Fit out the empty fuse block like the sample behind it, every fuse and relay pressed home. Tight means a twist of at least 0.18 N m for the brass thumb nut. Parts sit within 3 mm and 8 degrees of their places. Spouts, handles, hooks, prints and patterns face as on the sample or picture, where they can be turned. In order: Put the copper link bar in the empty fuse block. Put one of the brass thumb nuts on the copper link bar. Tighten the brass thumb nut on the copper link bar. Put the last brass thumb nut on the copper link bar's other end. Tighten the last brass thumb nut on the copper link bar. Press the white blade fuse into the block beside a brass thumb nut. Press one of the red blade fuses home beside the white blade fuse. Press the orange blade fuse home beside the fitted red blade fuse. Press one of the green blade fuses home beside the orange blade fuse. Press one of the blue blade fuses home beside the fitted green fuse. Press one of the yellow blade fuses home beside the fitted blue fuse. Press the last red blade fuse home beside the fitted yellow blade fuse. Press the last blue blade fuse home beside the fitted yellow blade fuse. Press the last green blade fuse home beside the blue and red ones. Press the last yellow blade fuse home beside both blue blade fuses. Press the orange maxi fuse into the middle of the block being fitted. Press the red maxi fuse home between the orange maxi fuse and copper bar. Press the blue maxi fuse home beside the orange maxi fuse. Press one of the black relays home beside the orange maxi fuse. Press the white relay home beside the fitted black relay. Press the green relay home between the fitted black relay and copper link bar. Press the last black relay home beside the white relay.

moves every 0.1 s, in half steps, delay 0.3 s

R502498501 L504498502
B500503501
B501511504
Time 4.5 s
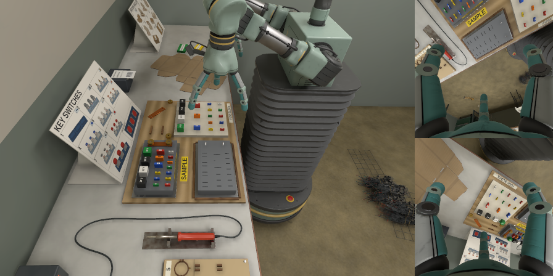C544 R521619512500600500501500400142t500418647i571541647m429541647e521579579 L511601395500600500499500600142t500582647i571459647m429459647e525567458

B502522509
B503533513
B503543517
B503551520
B504557522
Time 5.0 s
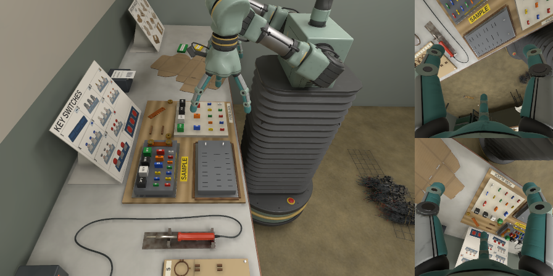C544 R520620499500600500504500400142t500418647i571541647m429541647e519579568 L513601382500600499496501600142t500582647i571459647m429459647e525568447

R506496502 L504496502 B504561523
B504563524
B504563524
B504561524
B504557522
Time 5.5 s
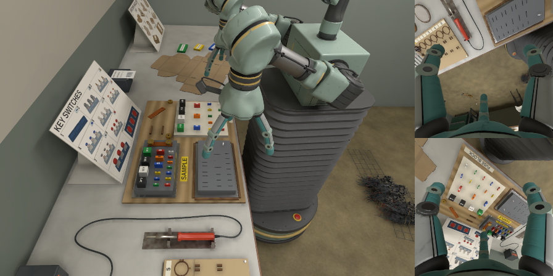C544 R520619462500600500512500401142t500418647i571541647m429541647e513579529 L522601345500600500488500599142t500582647i571459647m429459647e530567410

B503550520
B503542516
B502533513
B502523509
B501512505
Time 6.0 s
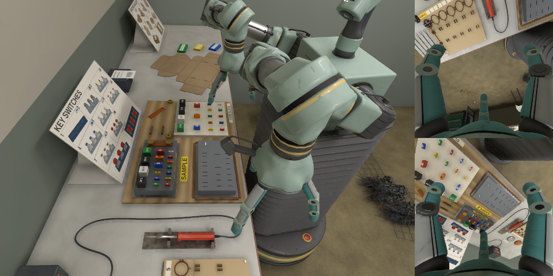C544 R523619425500600501519501402142t500418647i571541647m429541647e511579492 L534602307500600501481499598142t500582647i571459647m429459647e536567374

hold
hold
hold
hold
hold
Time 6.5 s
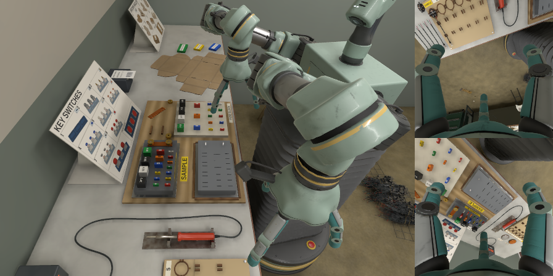C544 R524619418500600500521500402142t500418647i571541647m429541647e510579484 L537601301500600500479500598142t500582647i571459647m429459647e538567367

hold
hold
hold
hold
hold
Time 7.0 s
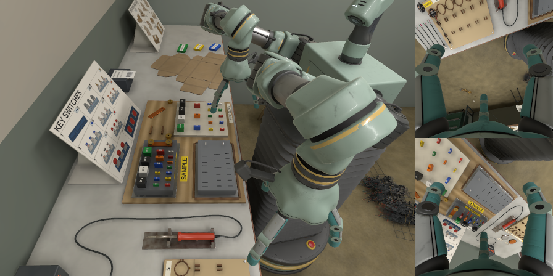C544 R524619417500600500521500402142t500418647i571541647m429541647e510579484 L537602300500600500479500598142t500582647i571459647m429459647e538567366

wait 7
R501500503t500501500i499500500m501500500
R492506509500498500500t500509500i492496500m508496500
R479516519500494500500t500512500i490494500m510494500
R458530537500488500500t500511500i491494500m509494500
R441546553500484500500t500508499i491495499m509495499
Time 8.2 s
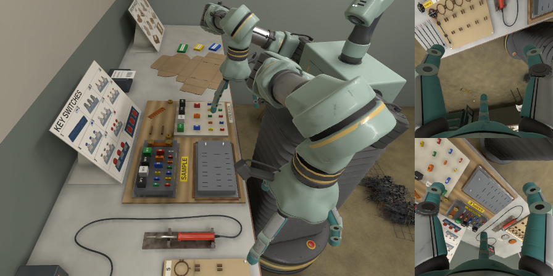C544 R524620418500600500521500402142t500419647i570541647m430541647e510579484 L537601301500600500479500598142t500582647i571459647m429459647e538567366

R420560570500478500500t500506500i491495500m509495500
R408570578499474502500t500505500i491495500m509495500
R401574584499472502500t500506500i490494500m510494500
R401576586500472500500t500507500i490494500m510494500
R398576587500472500500t500508500i490494500m510494500
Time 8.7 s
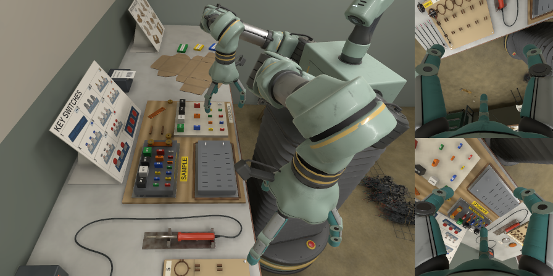C544 R512629427501600500532500405111t500435647i554532647m446532647e510585498 L537601301500600500479500598142t500582647i571459647m429459647e538567366

R399578585499472502500t500508500i490494500m510494500
R399578585499472502500t500508500i490494500m510494500
R399578585501472503500t500508500i490494500m510494500
R399576585501474503500t500508500i489494500m511494500
R399576585501472503500t500511500i490494500m510494500
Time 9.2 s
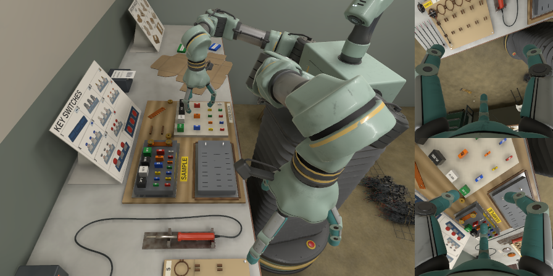C544 R490646445501600500551499414082t500445647i540523647m460523647e513594513 L537601301500600500479500598142t500582647i571459647m429459647e538567366

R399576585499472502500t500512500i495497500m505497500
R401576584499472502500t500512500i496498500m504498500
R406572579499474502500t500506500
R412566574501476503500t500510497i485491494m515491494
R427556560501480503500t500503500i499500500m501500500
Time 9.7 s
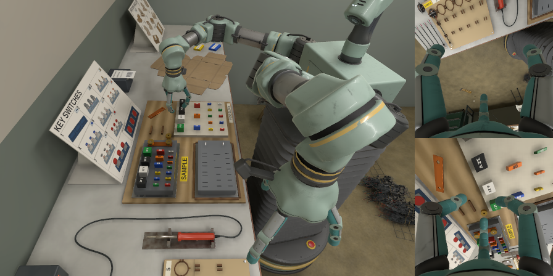C544 R465664465501600499569499427051t500463647i527516647m473516647e513602517 L537601301500600500479500598142t500582647i571459647m429459647e538567366

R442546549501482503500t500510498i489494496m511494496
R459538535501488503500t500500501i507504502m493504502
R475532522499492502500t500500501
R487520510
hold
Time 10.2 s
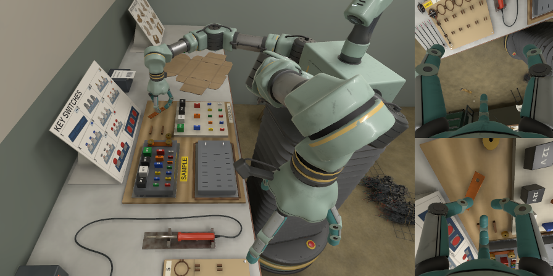C544 R450677479500600500579499438030t500473645i518511644m482511644e511609513 L537601301500600500479500598142t500582647i571459647m429459647e538567366

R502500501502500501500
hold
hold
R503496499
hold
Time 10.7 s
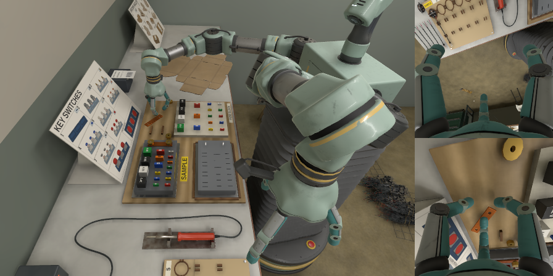C544 R448680480500600500580500439043t500470647i526515646m474515646e511610511 L537601301500600500479500598142t500582647i571459647m429459647e538567366

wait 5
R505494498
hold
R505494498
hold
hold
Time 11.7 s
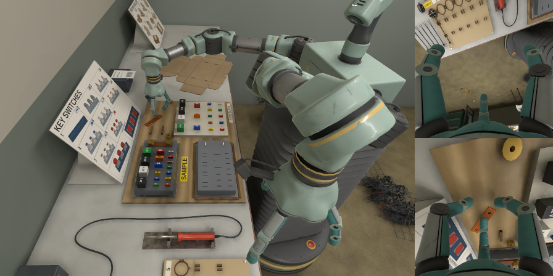C544 R448680480500600500580500439043t500470647i526515646m474515646e511610511 L537601301500600500479500598142t500582647i571459647m429459647e538567366

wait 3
R503492499500488500500
R503488497500472500500
R501486492500448500500
R500486489500426500500
R497488486499404502500
R497492486499388502500
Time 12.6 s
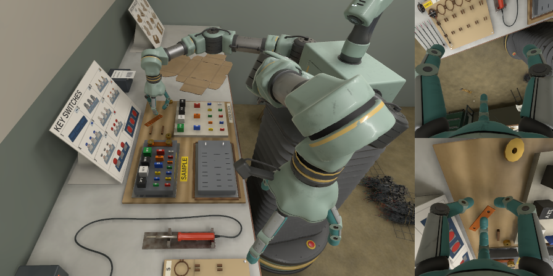C544 R448679479500600500587500451043t500470647i526515646m474515646e511609511 L537601301500600500479500598142t500582647i571459647m429459647e538567366

R497496486500380500500
R498498484500376500500
R496496483500376500500
R496496483499376502500
R498496484499376502500
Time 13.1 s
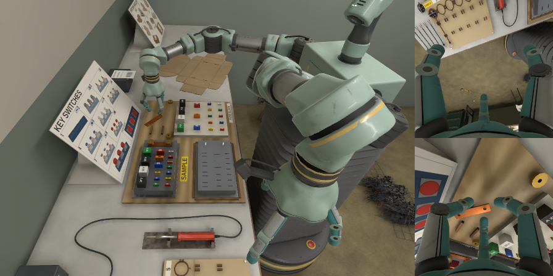C544 R447678476500600500593500537043t500470647i526515646m474515646e510607508 L537601301500600500479500598142t500582647i571459647m429459647e538567366

R498496484499376502500
R498496484502376501500
R498496484502376501500
R496498483500376500500
R495498485500376500500
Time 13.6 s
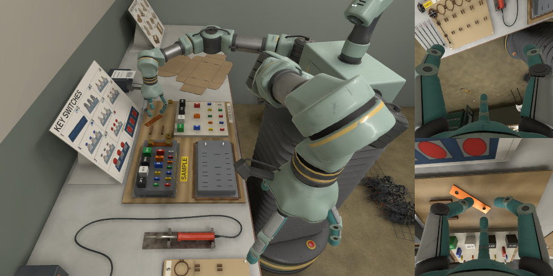C544 R445677473500600500528500596043t500470647i526515646m474515646e509606504 L537601301500600500479500598142t500582647i571459647m429459647e538567366

R497498486499382502500
R499496487499390502500
R500498489500408500500
R500502489500424500500
R501506492500446500500
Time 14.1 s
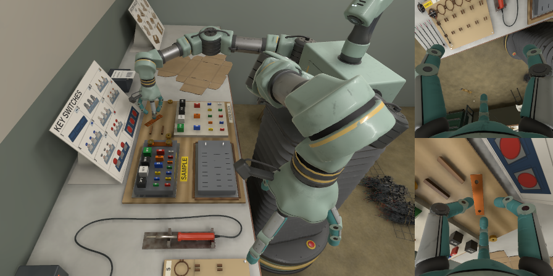C544 R444678470500600500451500587043t500470647i526515646m474515646e508605499 L537601301500600500479500598142t500582647i571459647m429459647e538567366

R502510494500464500500
hold
R504502500500492500500
hold
hold
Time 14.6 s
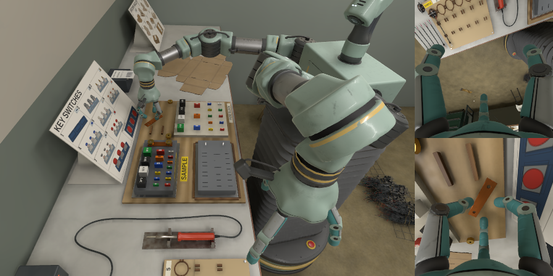C544 R443679468500600500421500561043t500470647i526515646m474515646e507606497 L537601301500600500479500598142t500582647i571459647m429459647e538567366

R504498502
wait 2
R504506500
R503514499
R503516499
R503514499
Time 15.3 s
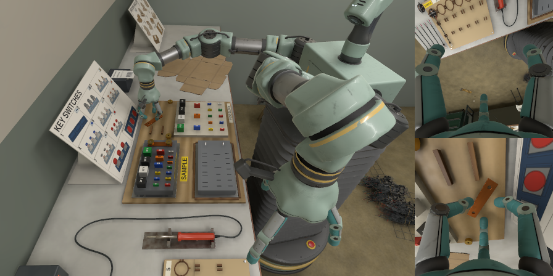C544 R443680468500600500420500560043t500470647i526515646m474515646e507607496 L537601301500600500479500598142t500582647i571459647m429459647e538567366

R504508500
R504506500
R504502500
hold
hold
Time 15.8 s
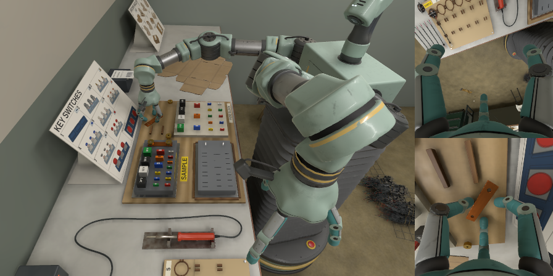C544 R443683468500600500420501560043t500470647i526515646m474515646e507609496 L537601301500600500479500598142t500582647i571459647m429459647e538567366

hold
Rt500505500i497498501m503498501
hold
Rt500506500i496498500m504498500
Rt500505500i494497500m505497500
Rt500503500m506497500
Rt500499500i495497500
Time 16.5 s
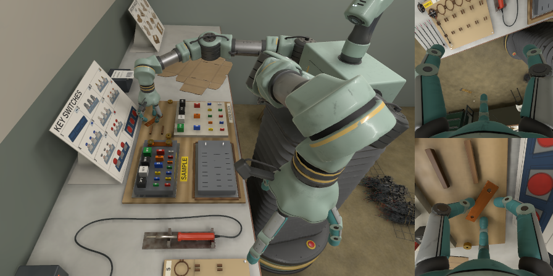C544 R443683468500600500420500561039t500474647i525514647m475514647e507609495 L537601301500600500479500598142t500582647i571459647m429459647e538567366

R505500498i495497499m506496499
Rt500499500i495497500m507496499
Ri495497500m507496499
Ri496497500m506497499
Ri495497500m506497499
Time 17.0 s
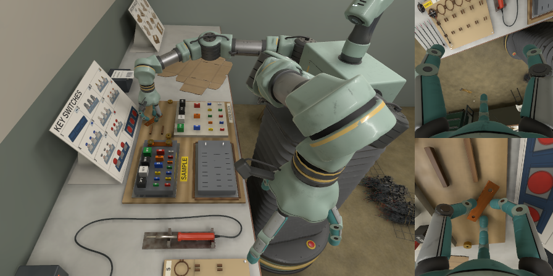C544 R443683468500600500420500561031t500475647i517510647m478513648e507609495 L537601301500600500479500598142t500582647i571459647m429459647e538567366

R505498498i495497500m506497500
Ri495497500m505497500
Ri495496499m505497500
R506500500i494495499m505497500
Ri494496499m505497500
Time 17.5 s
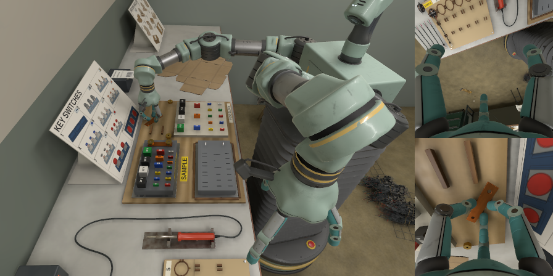C544 R443683468500600500420500560021t500476647i512508648m485509647e507609495 L537601301500600500479500598142t500582647i571459647m429459647e538567366

Ri499498499m505497499
Rm506496499
Rm506496499
Rt500503499i496497498m503497498
R504498500t500507498i492494496m506495495
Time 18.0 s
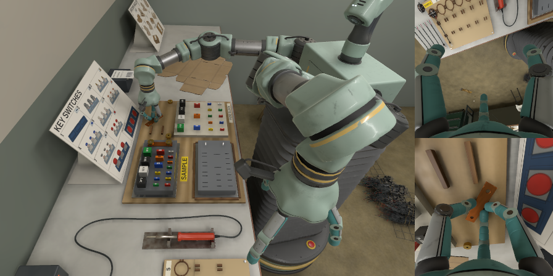C544 R443683468500600500420500561014t500476647i508506647m492506647e507609496 L537601301500600500479500598142t500582647i571459647m429459647e538567366

Ri491494496m506495495
hold
R505500498i493495496
hold
Rt500504498
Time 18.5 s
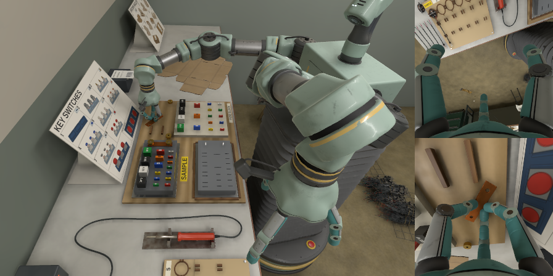C544 R443683468500600500420500560008t500479646i506504647m494505646e507609495 L537601301500600500479500598142t500582647i571459647m429459647e538567366

R504498500
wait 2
R504488500
R508476497
R517452492499504502500
R533434484499510502500
R556424470500520500500
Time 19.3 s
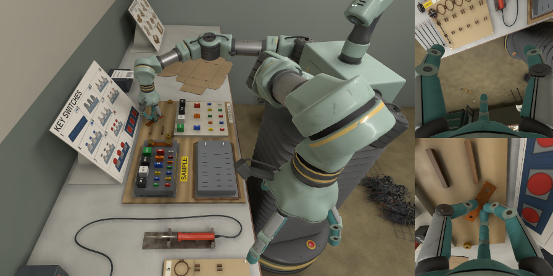C544 R443682468501600500420501560008t500478646i506504647m493504646e507608496 L537601301500600500479500598142t500582647i571459647m429459647e538567366

R580428456500528500500
R600448443500536500500
R615468434500542500500
R624486427500544500500
R628494424501546498500
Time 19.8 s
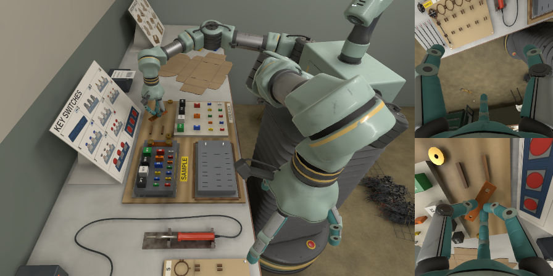C544 R453670462500600500428500570008t500478646i506504646m493504646e510597505 L537601301500600500479500598142t500582647i571459647m429459647e538567366

R629498426501546498500
R627496426501546498500
R627498426498546499500
R627498426498546499500
R621498430498544499500
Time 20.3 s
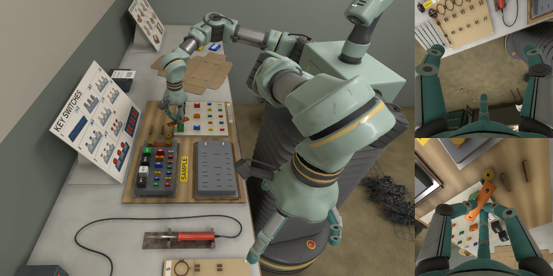C544 R481667445499600501457499590008t500478646i506504646m493504646e511595508 L537601301500600500479500598142t500582647i571459647m429459647e538567366

R612498435500542500500
R592500446500536500500
R575502456500530500500
R554508469499520497500
R537510479499512497500
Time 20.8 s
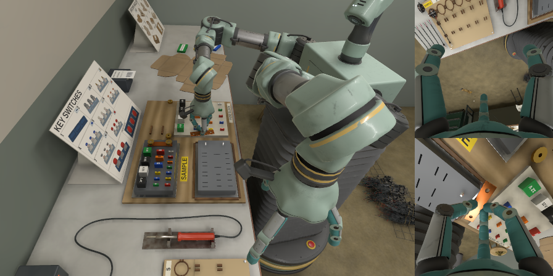C544 R504667431499600500484500599008t500478646i506504646m493504646e508597499 L537601301500600500479500598142t500582647i571459647m429459647e538567366

R521508492
R510502498500504500500
hold
hold
hold
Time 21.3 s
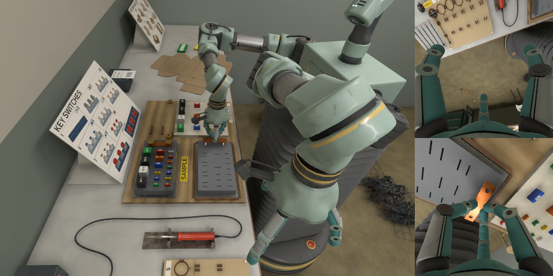C544 R513669426500600500497500600008t500478646i506504646m493504646e507600495 L537601301500600500479500598142t500582647i571459647m429459647e538567366

hold
hold
R501498503
hold
hold
R501498503
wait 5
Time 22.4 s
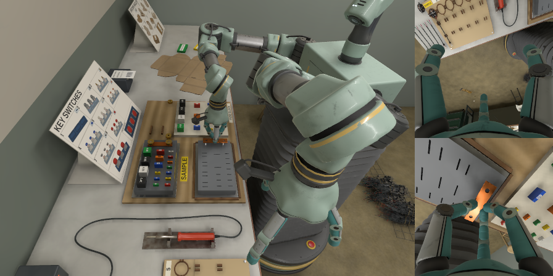C544 R513669426500600500497500600008t500478646i506504646m493504646e507600495 L537601301500600500479500598142t500582647i571459647m429459647e538567366

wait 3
R500500500501500498500
R498502499500500496500
R498504499
R500506500
R500508500
R502510501
hold
hold
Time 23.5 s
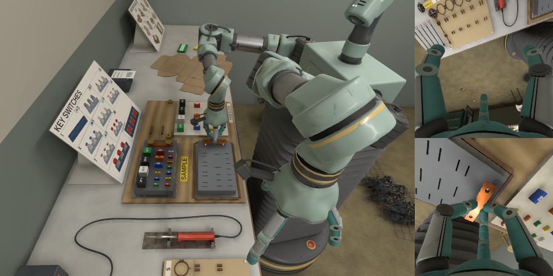C544 R513671426502600500497500600008t500478646i506504646m493504646e507601495 L537601301500600500479500598142t500582647i571459647m429459647e538567366

hold
hold
R502502501
R501508503
R501512503
R502512501
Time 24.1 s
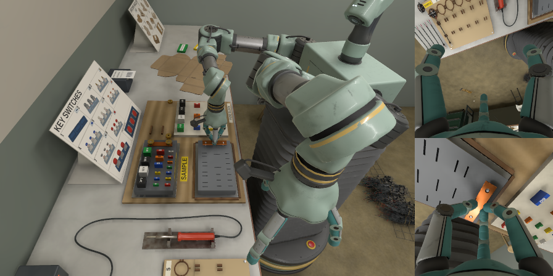C544 R512672426502600500497500600008t500478646i506504646m493504646e507602495 L537601301500600500479500598142t500582647i571459647m429459647e538567366

R502508501
hold
hold
hold
Rt500502499i500499498m500500498
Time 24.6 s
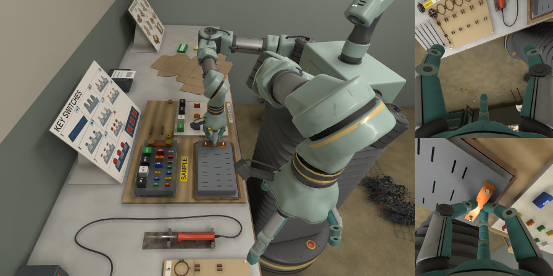C544 R512675426502600500497500600008t500478646i506504646m493504646e507604495 L537601301500600500479500598142t500582647i571459647m429459647e538567366

Rt500497500i510505500m490506500
Rt500494501i518510501m484509501
Rt500493501i517509501m484509501
Rt500493501
Ri505503500
Rt500499500
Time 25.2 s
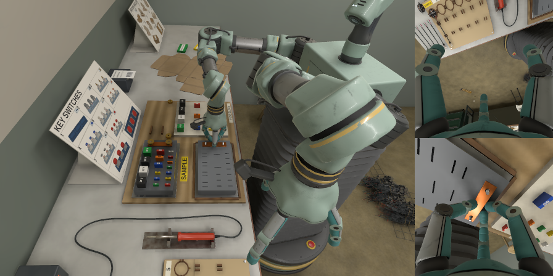C544 R512675426502600500497500600025t500476646i516510647m483510646e507604495 L537601301500600500479500598142t500582647i571459647m429459647e538567366

R502498501t500501500
hold
R502496501
R502484501
R499470502500498500500
R487454505499488502500
R469450511499476502500
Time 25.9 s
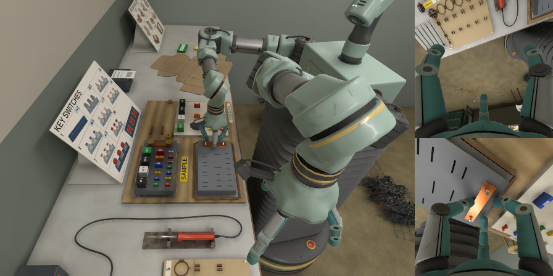C544 R512675426502600500497500600040t500472647i524514647m476514646e507603495 L537601301500600500479500598142t500582647i571459647m429459647e538567366

R437460521499456502500
R410476529500438500500
R381488539500420500500
R365496543499408502500
R362508544499404502500
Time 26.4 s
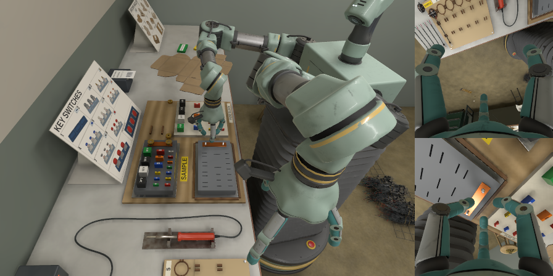C544 R503666428501600500475500597040t500472647i524514647m476514646e508596497 L537601301500600500479500598142t500582647i571459647m429459647e538567366

R367520542499408502500
R387536537499420502500
R407546530498432504500
R434548522500450504500
R457540514501466503500
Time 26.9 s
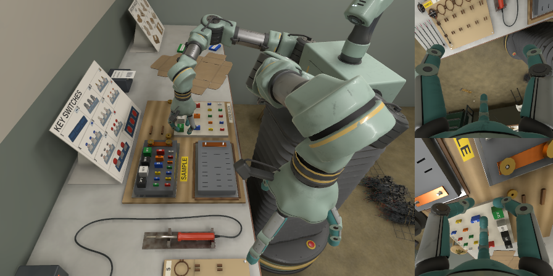C544 R477668436501600500425501567040t500472647i524514647m476514646e508595497 L537601301500600500479500598142t500582647i571459647m429459647e538567366

R477526508
hold
R499502502499498502500
R502498501
hold
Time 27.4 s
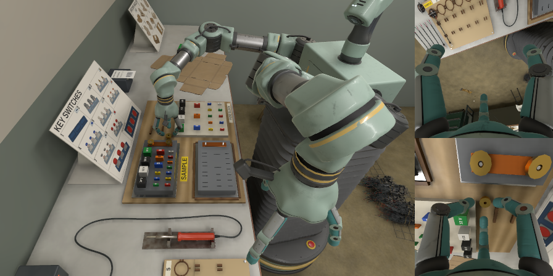C544 R465678440500600501409500542040t500472647i524514647m476514646e507600494 L537601301500600500479500598142t500582647i571459647m429459647e538567366

hold
R503510499t500501500i499499500m501500500
R501524498t500504499i494497498m505497498
R501528498t500503500i497498500m503499500
R502522501t500502499i497498499m502499499
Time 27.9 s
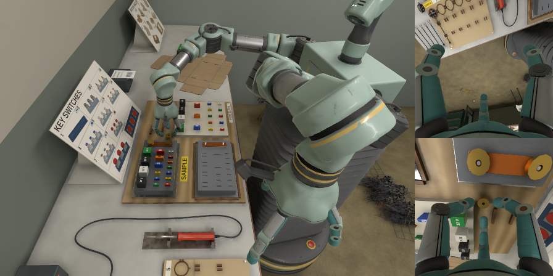C544 R465679440500600500409500541039t500472647i524514647m476514646e507600494 L537601301500600500479500598142t500582647i571459647m429459647e538567366

R502510501t500505499i495497498m505497499
Rt500501500i499500500m500499500
Rt500503499i496498499m504498499
Rt500499501i501500501m499500501
Ri503501501m499501501
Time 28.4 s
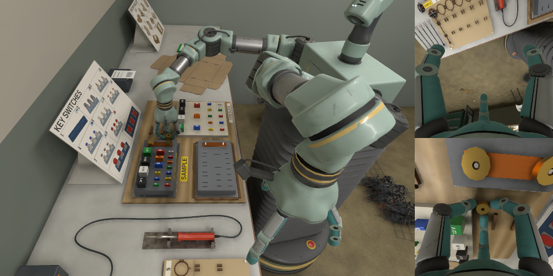C544 R464683440500600500409500541027t500477645i518510645m481511645e507603493 L537601301500600500479500598142t500582647i571459647m429459647e538567366

hold
Rt500504501i497499501m503499501
Ri497498500
Rt500505500i496498500m504498500
Rt500506500i496498500m504497500
Rt500502499i499500500m501499499
Rt500506497i494496497m507495496
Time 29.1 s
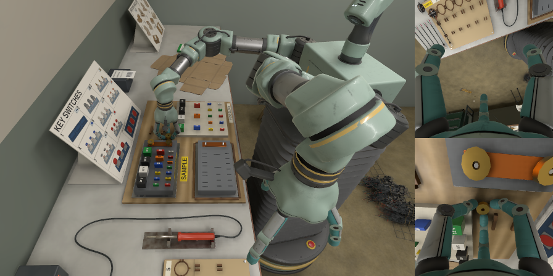C544 R464683440500600500409500541024t500480647i517510646m483511647e507603493 L537601301500600500479500598142t500582647i571459647m429459647e538567366

Rt500510495i488492493m514491493
Rt500513493i484490490m517490490
Rt500513494i485491492m516490491
hold
hold
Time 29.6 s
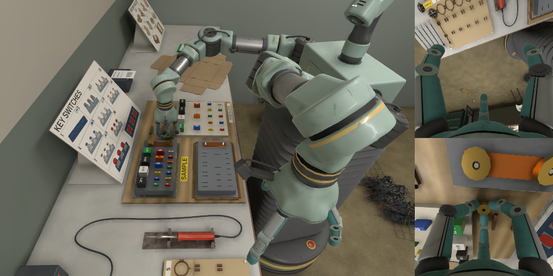C544 R464683440500600500409500541020t500482647i515509646m484510646e507603493 L537601301500600500479500598142t500582647i571459647m429459647e538567366

hold
R502488501
R504476500500498500500
R515454495500492500500
R531434487500484500500
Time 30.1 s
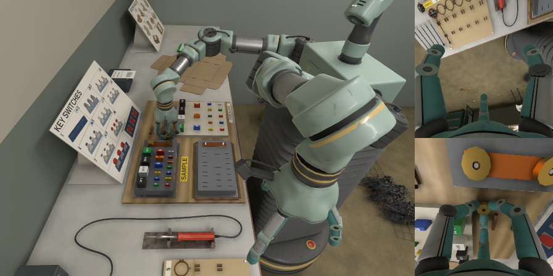C544 R464682440500600500409500541020t500482646i515509646m484509646e507603493 L537601301500600500479500598142t500582647i571459647m429459647e538567366

R558426477500470500500
R581430467500456500500
R605450458500442500500
R619470450500434500500
R623486450501432498500
